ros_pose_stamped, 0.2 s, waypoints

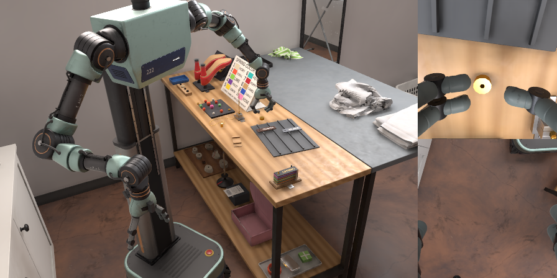R 347 -384 146, 0 0 -100, 0 100 0, 126, tips 0 -75 146, 12 74 147, -12 74 147. L 157 648 54, 0 0 -100, -55 -83 0, 31, tips 0 25 130, 12 -23 130, -12 -24 131. Base. Camera 1056 -906 976, -55 66 -51, 79 60 -7
right_pose: {position: {x: 0.3466, y: -0.3839, z: 0.1463}, orientation: {x: 0.000, y: -1.000, z: 0.000, w: 0.001}}
right_gripper: {position: 0.1261}
right_thumb: {thumb_x: 0.0000, thumb_y: -0.0749, thumb_z: 0.1456}
right_index: {index_x: 0.0115, index_y: 0.0737, index_z: 0.1467}
right_middle: {middle_x: -0.0115, middle_y: 0.0737, middle_z: 0.1467}
left_pose: {position: {x: 0.1575, y: 0.6481, z: 0.0539}, orientation: {x: -0.958, y: 0.288, z: -0.001, w: 0.002}}
left_gripper: {position: 0.0310}
left_thumb: {thumb_x: 0.0000, thumb_y: 0.0246, thumb_z: 0.1297}
left_index: {index_x: 0.0115, index_y: -0.0232, index_z: 0.1304}
left_middle: {middle_x: -0.0115, middle_y: -0.0237, middle_z: 0.1307}
base: {forward: 0.0000, left: 0.0000, turn_left: 0.000}

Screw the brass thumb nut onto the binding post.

right_pose: {position: {x: 0.3461, y: -0.3838, z: 0.1466}, orientation: {x: 0.000, y: -1.000, z: 0.000, w: 0.001}}
right_index: {index_x: 0.0115, index_y: 0.0736, index_z: 0.1468}
right_middle: {middle_x: -0.0115, middle_y: 0.0736, middle_z: 0.1468}
left_pose: {position: {x: 0.1424, y: 0.6644, z: 0.0316}, orientation: {x: -0.966, y: 0.259, z: -0.001, w: 0.002}}
left_gripper: {position: 0.0306}
left_thumb: {thumb_x: 0.0000, thumb_y: 0.0244, thumb_z: 0.1296}
left_index: {index_x: 0.0115, index_y: -0.0239, index_z: 0.1305}
left_middle: {middle_x: -0.0115, middle_y: -0.0233, middle_z: 0.1308}
